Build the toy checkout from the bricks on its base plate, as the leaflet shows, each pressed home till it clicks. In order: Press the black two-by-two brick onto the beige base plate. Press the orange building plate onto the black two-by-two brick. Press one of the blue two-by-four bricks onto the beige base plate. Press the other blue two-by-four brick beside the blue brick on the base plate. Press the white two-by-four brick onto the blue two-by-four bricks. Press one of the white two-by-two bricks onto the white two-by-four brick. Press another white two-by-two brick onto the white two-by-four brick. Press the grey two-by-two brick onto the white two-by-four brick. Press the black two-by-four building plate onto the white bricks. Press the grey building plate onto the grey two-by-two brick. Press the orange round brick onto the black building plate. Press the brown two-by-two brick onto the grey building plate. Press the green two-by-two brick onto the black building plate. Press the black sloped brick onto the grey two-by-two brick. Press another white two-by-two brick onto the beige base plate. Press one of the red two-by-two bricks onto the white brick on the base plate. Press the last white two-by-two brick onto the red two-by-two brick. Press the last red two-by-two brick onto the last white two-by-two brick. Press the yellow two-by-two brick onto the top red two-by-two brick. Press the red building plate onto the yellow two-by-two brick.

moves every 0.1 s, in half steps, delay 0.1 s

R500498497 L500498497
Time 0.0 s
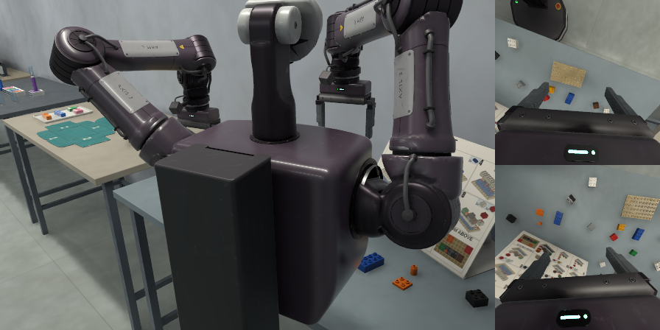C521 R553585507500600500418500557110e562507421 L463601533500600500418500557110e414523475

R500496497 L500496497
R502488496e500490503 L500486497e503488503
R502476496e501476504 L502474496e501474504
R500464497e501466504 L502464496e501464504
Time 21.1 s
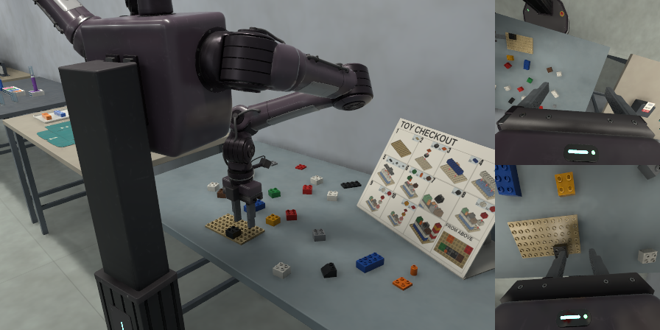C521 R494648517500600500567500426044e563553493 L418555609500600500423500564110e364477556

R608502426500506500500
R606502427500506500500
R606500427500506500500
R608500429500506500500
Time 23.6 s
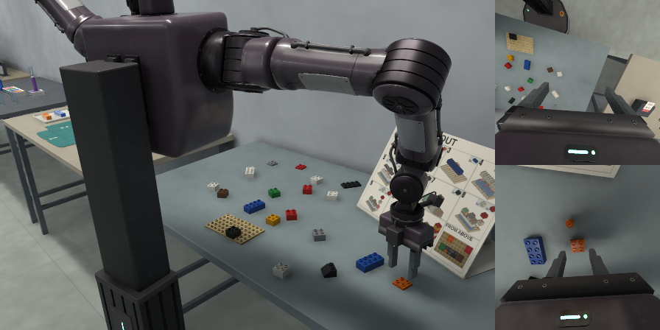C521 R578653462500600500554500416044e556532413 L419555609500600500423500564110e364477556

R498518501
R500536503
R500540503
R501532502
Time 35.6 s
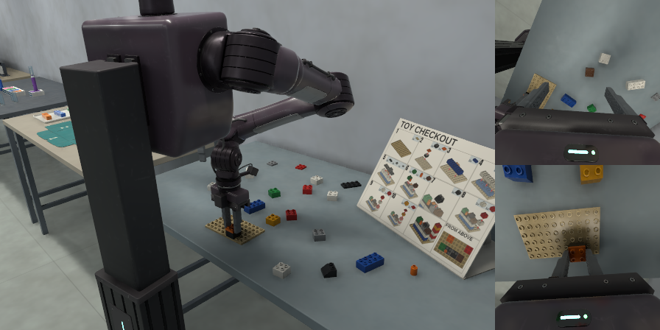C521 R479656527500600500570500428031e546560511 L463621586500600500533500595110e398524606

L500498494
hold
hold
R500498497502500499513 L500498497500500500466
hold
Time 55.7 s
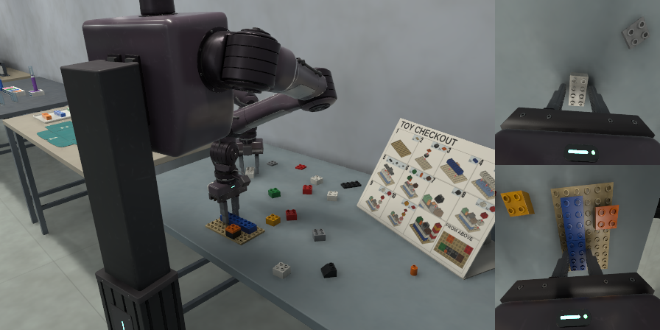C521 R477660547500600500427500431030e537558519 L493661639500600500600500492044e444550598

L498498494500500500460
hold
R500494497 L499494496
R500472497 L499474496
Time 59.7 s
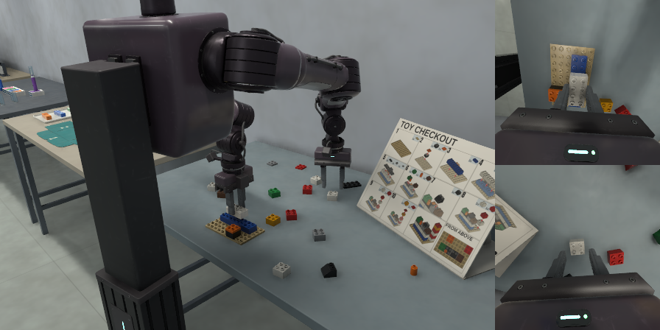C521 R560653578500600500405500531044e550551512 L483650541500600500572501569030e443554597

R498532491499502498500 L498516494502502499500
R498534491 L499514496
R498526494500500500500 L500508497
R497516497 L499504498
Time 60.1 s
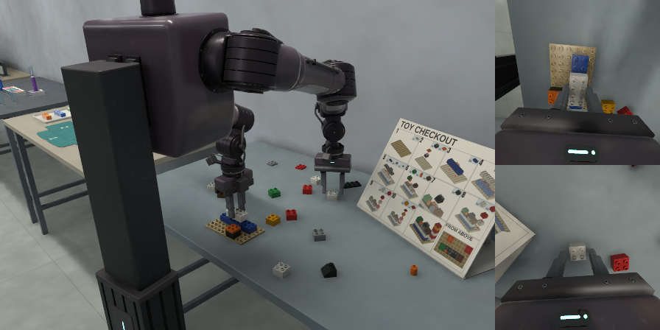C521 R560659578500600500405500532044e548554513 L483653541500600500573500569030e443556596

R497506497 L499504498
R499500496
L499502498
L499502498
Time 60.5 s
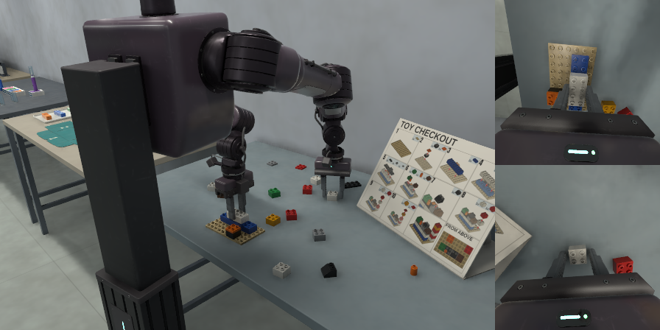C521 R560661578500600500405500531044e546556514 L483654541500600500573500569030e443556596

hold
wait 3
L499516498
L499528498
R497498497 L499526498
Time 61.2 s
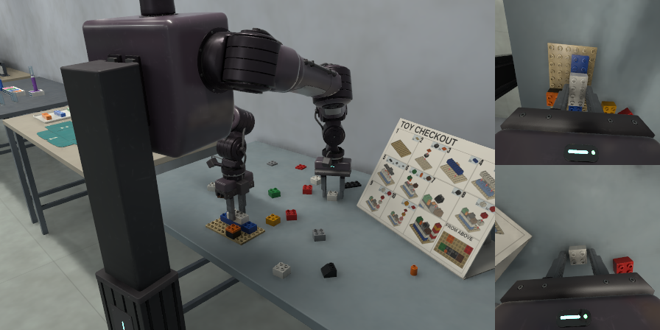C521 R560661578500600500405500531044e546556514 L483655541500600500573500569030e443557596

L499522498
L497512500
L497502500
L497500500
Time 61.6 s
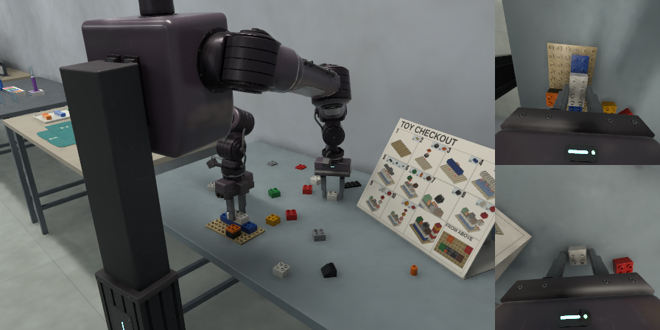C521 R560661578500600500405500531044e546556514 L483655541500600500573499569030e443557596

hold
L497498497
hold
hold
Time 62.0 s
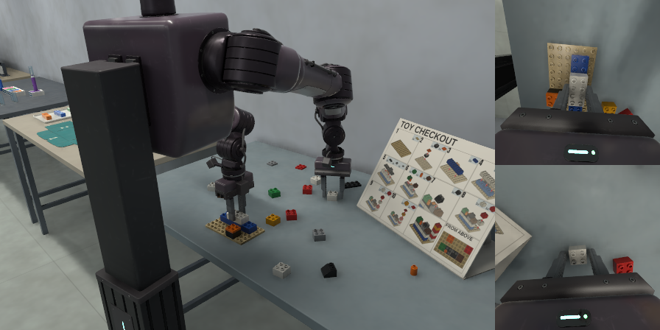C521 R560661578500600500405500531044e546556514 L483655541500600500573500569030e443557596

R499498496500500500460 L499500498500500500514
R499498496500500500460
R496498495500500500460
hold
R497498497500500500468
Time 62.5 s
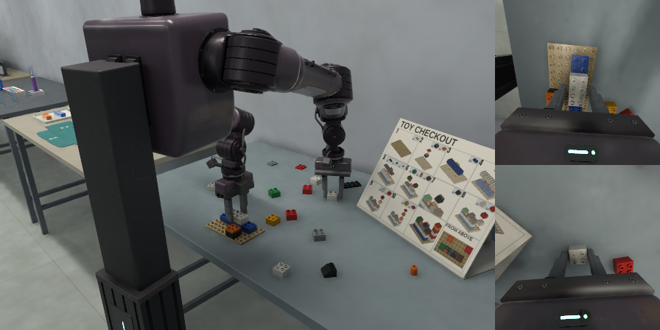C521 R560661578500600500405500531032e546556514 L483655541500600500573500569044e443557596

hold
L499498498
R499480496 L499482498
R496458495 L500458500
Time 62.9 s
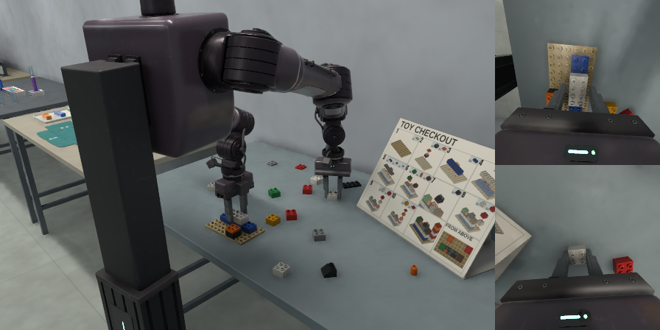C521 R560661578500600500405500531030e546556514 L483655541500600500573500569044e443557596

R488450489502496499500e531468487 L495452512500498500500
R472454479500490500500 L486460533500496500500
R450462464500478500500 L477476565500492500500
R425472449500468500500 L469488595500488500500
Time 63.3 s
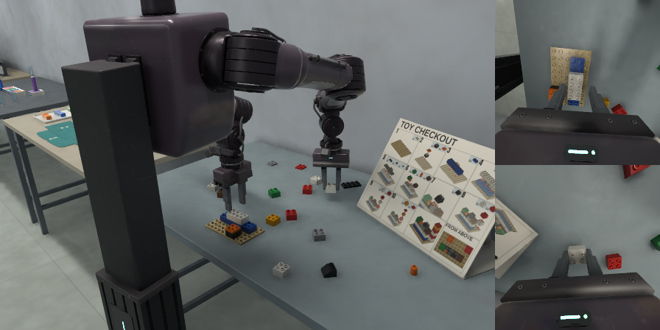C521 R556651575500600500403500526030e556548506 L481645546500600500571500570044e435550601

R405480439500462500500 L462500612500484500500e401468532
R397484432498456501500 L457506619500484500500e400470522
R398490430498456501500 L458508620500484500500e408474513
R396492428498456501500 L461510620500484500500e416478506
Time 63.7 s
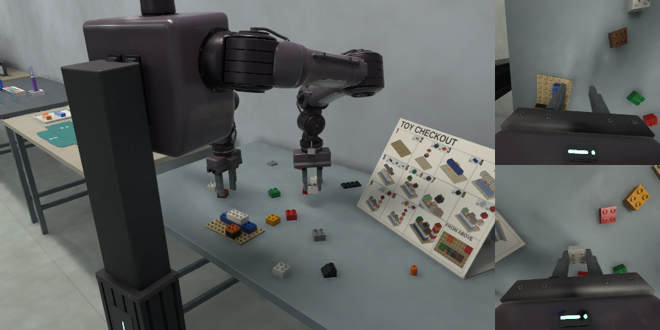C521 R539647563501600500400501500030e561547500 L474645568500600500564500577044e419545606

R396490428498456501500 L462510619502484499500e429482500
R398490430500456500500 L461510618502486499500e442484497
R399492431500456500500 L463512608500486500500
R399492431498456501500e481506527 L469516595500486500500
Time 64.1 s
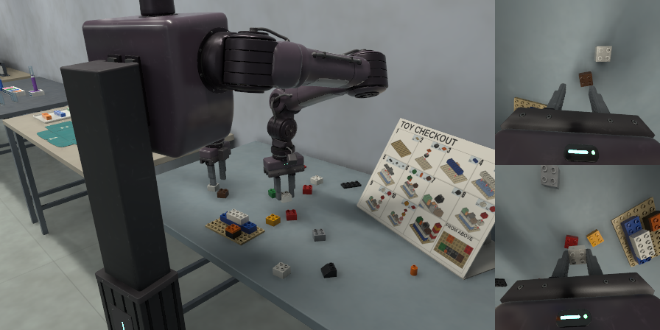C521 R513645546501600501407501463030e561547499 L464648598500600500553500585044e400540606

R410496435498458501500e476508531 L479520568500488500500
R425502446500460500500e476510531 L487522540
R445510457500470500500 L494516518503496500500
R465514472500482500500
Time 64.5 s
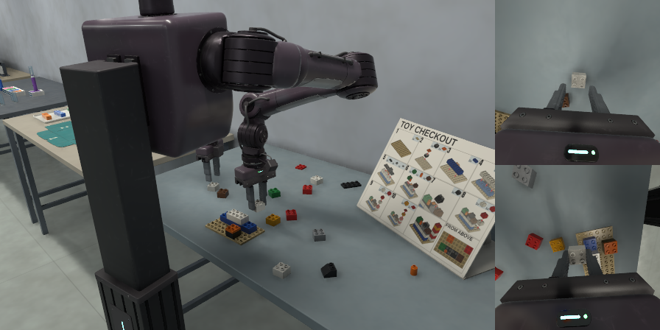C521 R496645535500600500421500438030e557549505 L460652611500600499547500588044e398541606

R483512486
R495506494498498501500
hold
hold
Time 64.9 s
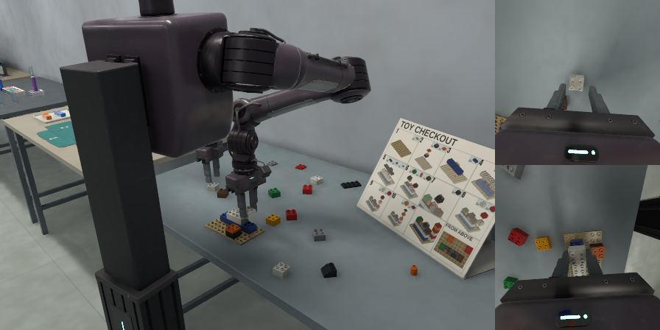C521 R491647531500600499427500432030e555551507 L460653612500600500546500589044e398542606

hold
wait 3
R502500499 L502496496
hold
L500498497
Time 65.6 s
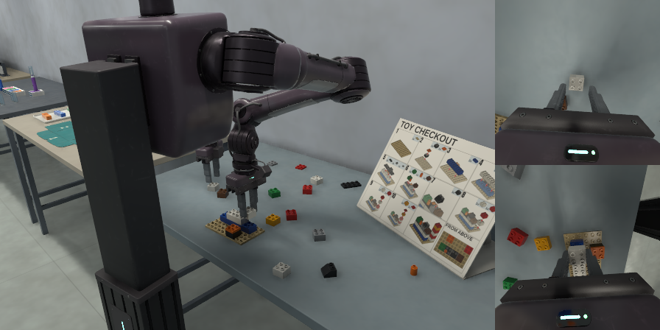C521 R491647531500600499427500432030e555551507 L460653612500600500546500589044e398542606

hold
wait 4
R499516498503500500500 L498516494
R497532497 L495532494
R499530498 L496532495
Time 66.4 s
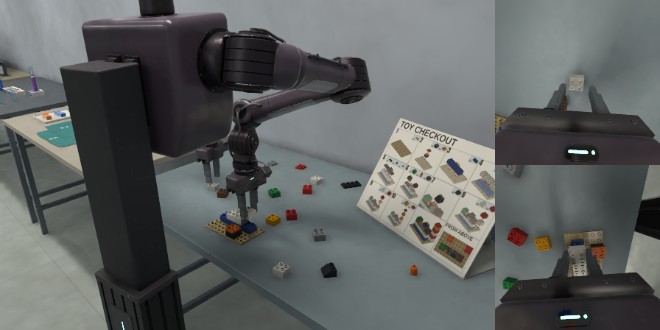C521 R491650532500600500427500432030e554553506 L460656611500600500546500589044e399543605

R499518498 L499526498
R499508498 L502516499
R499502498 L500506497
R499500498
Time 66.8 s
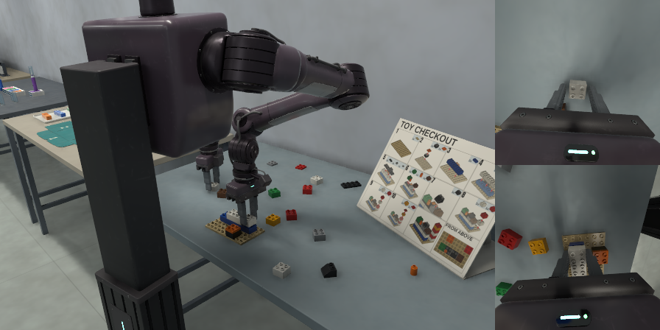C521 R491654532500600500427500432030e554555506 L459661611500600500546500589044e400545605

R499502498 L500498497
hold
R500504497
hold
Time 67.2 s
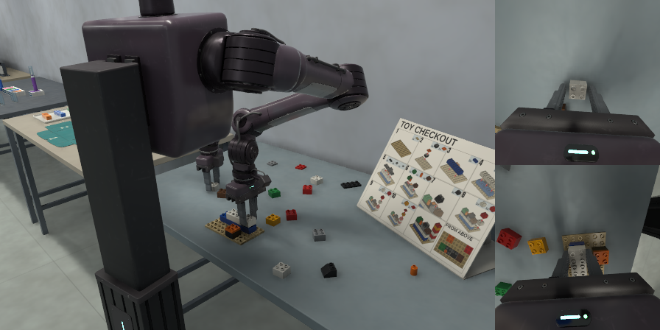C521 R491654532500600500427500432030e554555507 L459661611500600500546500589044e400545605

hold
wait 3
R500516497
R500526497
R500522497
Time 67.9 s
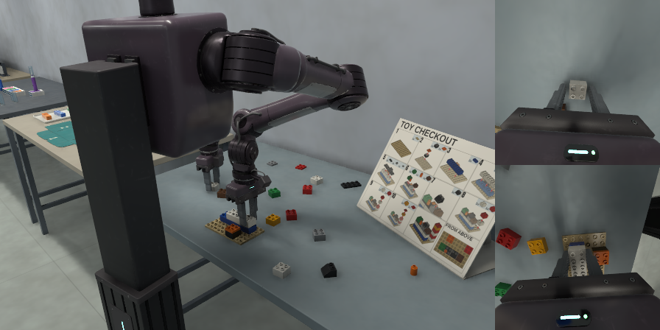C521 R491655532500600500427500432031e553556506 L459661611500600500546500589044e400545605

R500520497
R500512497
R500502497
hold
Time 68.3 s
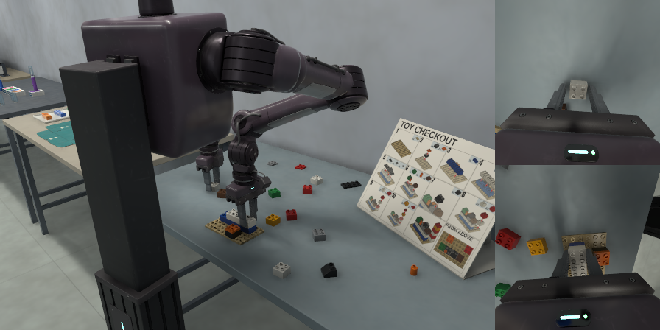C521 R491655532500600501427500432030e553556506 L459661611500600500546500589044e401546605

R500500497
hold
hold
R502500496500500500514 L500498497500500500460
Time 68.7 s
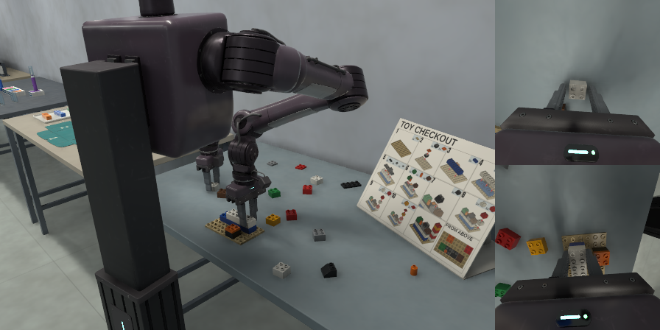C521 R491655532500600500427500432030e553556506 L459661611500600500546500589044e400546605

L500498497500500500460
L500498497500500500460
R500500497
L500500497500500500460
L500500497500500500469
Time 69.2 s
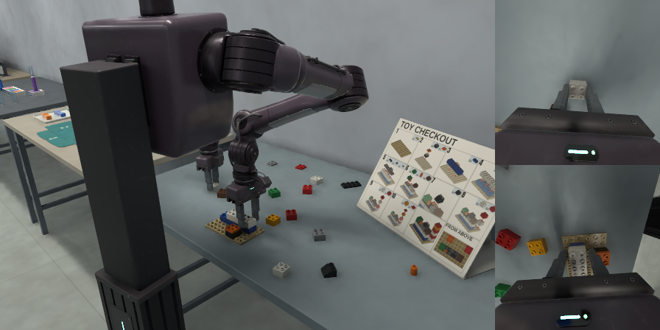C521 R491655532500600500427500432044e553556506 L459661611501600500546500589030e400545605

R499496498 L500496497
R500478497 L500474497
R503458497500498500500e508472503 L500450494
R510456494500494500500 L503446476500504503500
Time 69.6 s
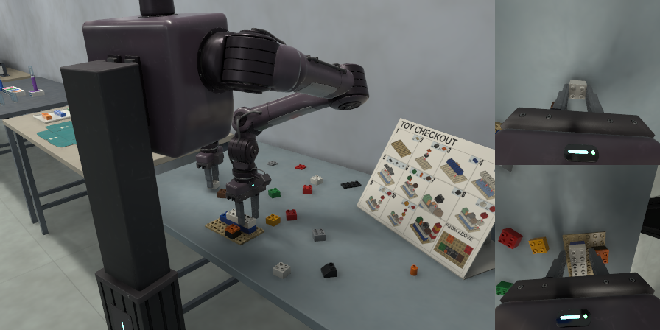C521 R491652532500600500427500431044e554555506 L460657611501600500546500589030e399545605

R525464489500488500500 L510454450500508503500
R557478483500474500500 L521464416500512500500e514490504
R585490477500460500500 L527472390500516500500e528498505
R603502470500452500500 L530480375500518500500e546506505
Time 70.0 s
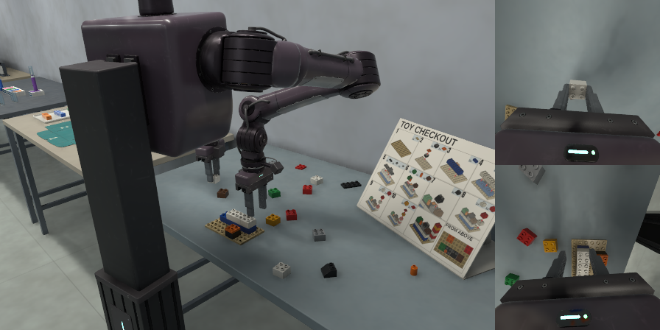C521 R500645530500600500438500421044e559548502 L462648598500600500553500585030e399541606

R610510469500450500500 L530486369500520500500
R609514470500448500500 L530488369500520500500
R604514471500446500500e532466420 L528488373498520501500
R593516476502450499500e521476432 L524494387498518501500
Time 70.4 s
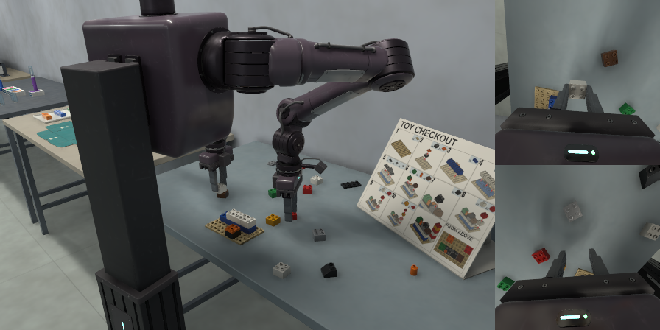C521 R524648523500600500472500404044e570540484 L469645570500600500565500576030e411543607

R575520480502456499500e513500439 L520500404500516500500
R549522487500468500500e506512461 L514508430500512500500
R528520492500480500500 L507514459500508500500
R510512497499490498500 L501512483
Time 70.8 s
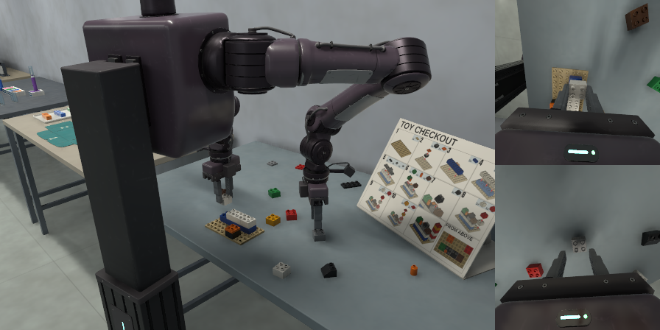C521 R539652520500600501501501400044e573538471 L474646551499600500573500569030e428549604

hold
hold
hold
hold
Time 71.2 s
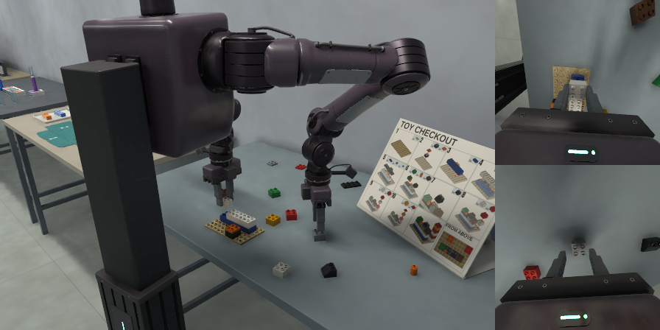C521 R539653520500600500504500400044e573539470 L474647550500600500573500568030e430550603

hold
hold
L497500500
R496498501 L496500501
L496500501
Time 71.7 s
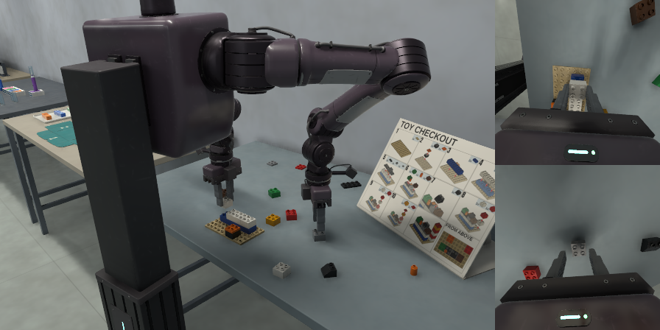C521 R539653519500600500504500400044e573539470 L474647550500600500573500568030e430550603

hold
R497500500
hold
hold
hold
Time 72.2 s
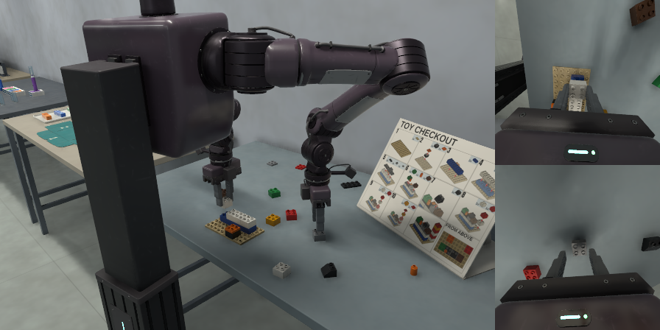C521 R539653520500600500504500400044e573539471 L474647550500600500573500568030e430550603

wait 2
R499514496500498500500 L499518498
R499530493 L499534496
R498534494 L499530496
R499526498e496524501 L500516497
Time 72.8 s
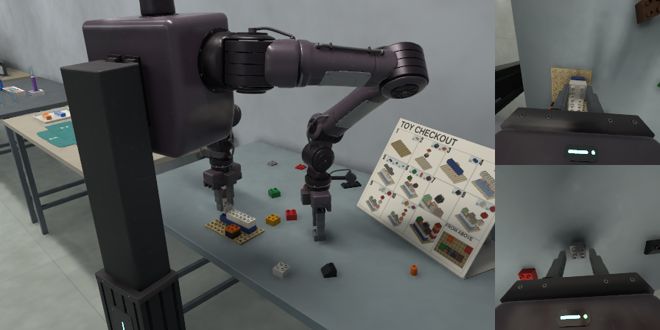C521 R539659519500600500504500400044e573542472 L474652550500600500573500568030e430553602

R499516498e498520494 L500508497
R499508498e499514493 L500502497
L500500497
L499502498
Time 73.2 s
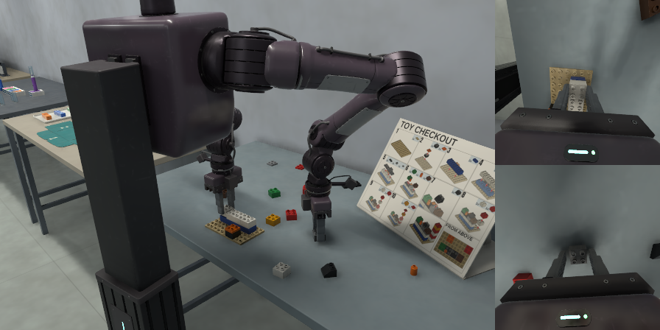C521 R539661519500600500505500400044e572545470 L474653549500600500573500568030e431554601

L499504498
L499504498
hold
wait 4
L497516500
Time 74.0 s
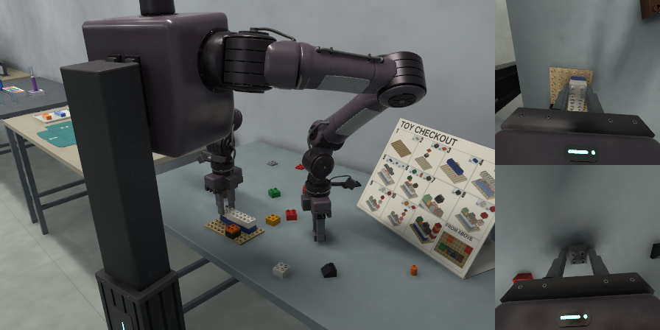C521 R539661519500600500505500400044e572545470 L474654549499600500573500568030e431554601

L497526500
L497522500
hold
L497512500499500498500
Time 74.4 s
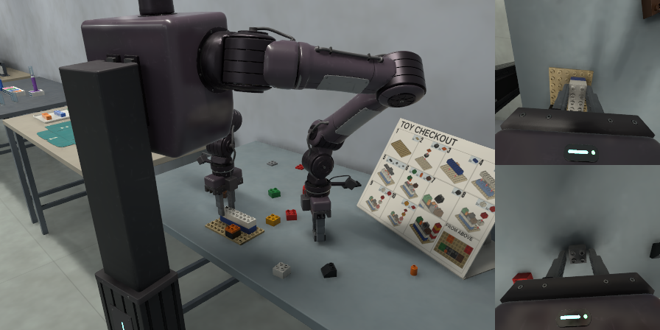C521 R539661519500600500504500400044e572545471 L474655549500600500573500568030e431555601

L497504500
L497502500
hold
hold
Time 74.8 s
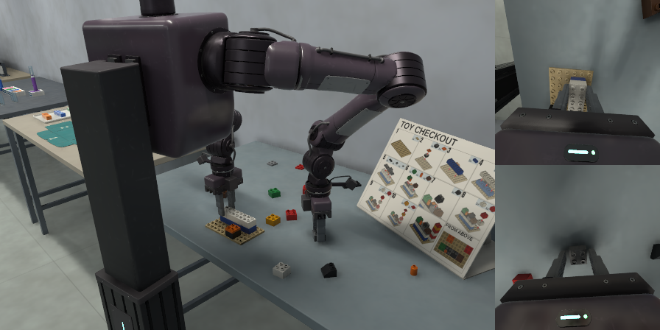C521 R539661519500600500505500400044e572545470 L475655549500600500573500568030e431555601

hold
R499498498500498500460 L497500497500500500514
R499500498500498500460
R497500500500500500460
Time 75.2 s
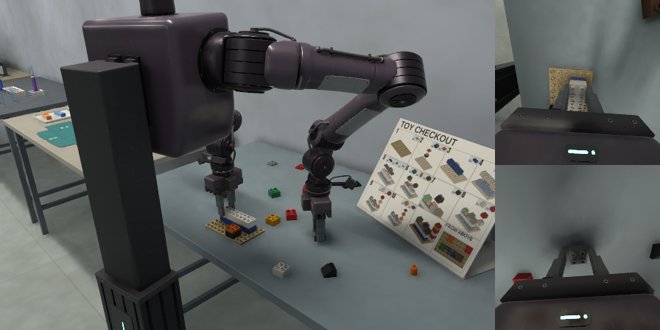C521 R539661519500600500505500400044e572545470 L475655549500600500573500568030e431555601

hold
R499498498502500499463 L497500500
hold
R499494498500500500500 L497496500
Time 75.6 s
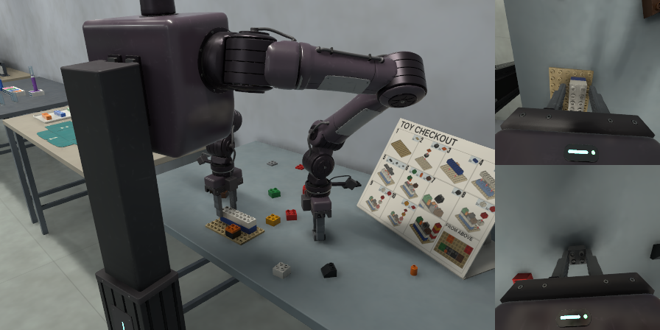C521 R539661519500600500505500400030e572545470 L475655549500600500573500568044e431555601

R497472500 L499476498
R493452501 L498456501500502500500e501472510
R475448508500494500500 L496456517500506500500e490464513
R452454518500484500500 L492466536500512500500
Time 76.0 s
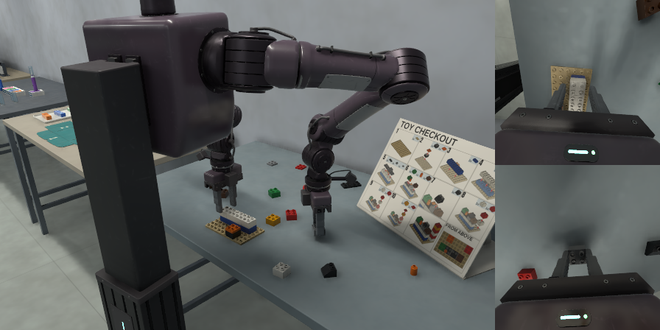C521 R538654519500600501506501400030e573541469 L474649550500600500574500567044e430550603

R421464534500474500500 L486480570500524500500
R393474544500466500500 L481494598500532500500
R379482549499462498500e459514622 L478504613499538498500
R375484551499460498500e446510628 L477508620499540498500
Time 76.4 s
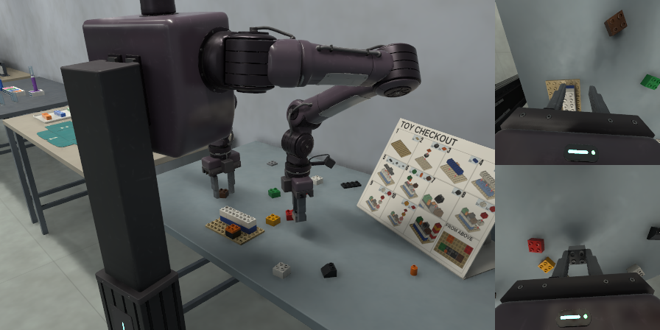C521 R520647527500600501527501404030e568543489 L472645567500600500586500552044e416543607

R375486551500460500500e434510620 L478510619500540500500
R377488547501462502500 L478510616502540499500
R390494541501462502500 L481510616502542499500
R406498535500464500500 L481512616501542502500e490484501
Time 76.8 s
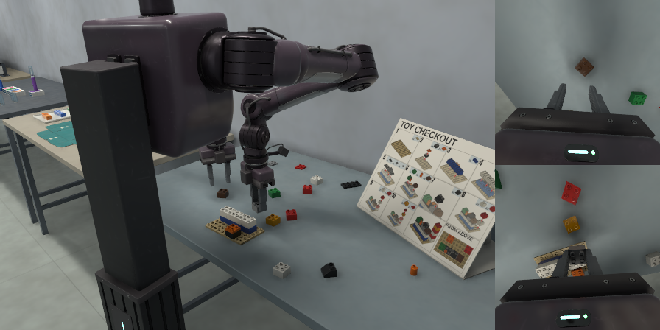C521 R496645537500600500551500414030e556545508 L468648591500600499596500527044e406539607

R433508523500474500500 L482510618501540502500e501484502
R461516513501484502500 L481510616502540499500e507492502
R485512505 L483510615502542499500e518498503
R497502500 L483510612502542499500e528498502
